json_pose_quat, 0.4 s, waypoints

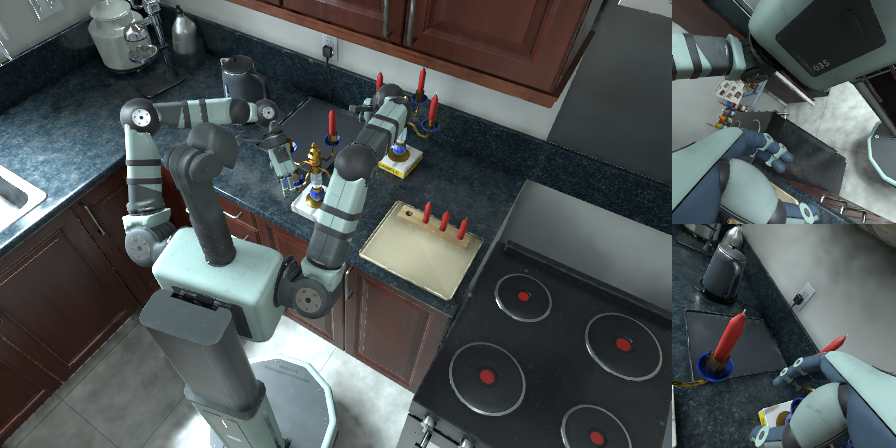R 617 -162 321, -7 21 -97, 93 36 2, 41, tips 13 12 104, 20 65 105, 5 66 105, -8 34 55. L 360 -12 273, 0 -1 -100, 68 73 0, 44, tips 13 -11 105, 20 -68 105, 5 -67 105, -8 -34 55. Base. Camera -417 -447 1212, 58 21 -78, 33 -94 -1
{"right": {"position": [0.617, -0.162, 0.321], "rotation": [0.088, -0.562, -0.820, -0.070], "gripper": 0.041, "thumb": [0.013, 0.012, 0.104], "index": [0.020, 0.065, 0.105], "middle": [0.005, 0.066, 0.105], "ring": [-0.008, 0.034, 0.055]}, "left": {"position": [0.360, -0.012, 0.273], "rotation": [0.002, 0.365, 0.931, -0.002], "gripper": 0.044, "thumb": [0.013, -0.011, 0.105], "index": [0.020, -0.068, 0.105], "middle": [0.005, -0.067, 0.105], "ring": [-0.008, -0.034, 0.055]}, "base": [0.000, 0.000, 0.000]}

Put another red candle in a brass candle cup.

{"right": {"position": [0.592, -0.285, 0.238], "rotation": [0.104, -0.509, -0.852, -0.066], "thumb": [0.012, 0.012, 0.104], "middle": [0.006, 0.066, 0.105], "ring": [-0.008, 0.034, 0.056]}, "left": {"gripper": 0.045, "thumb": [0.012, -0.010, 0.105], "index": [0.019, -0.068, 0.105], "middle": [0.005, -0.068, 0.105]}}
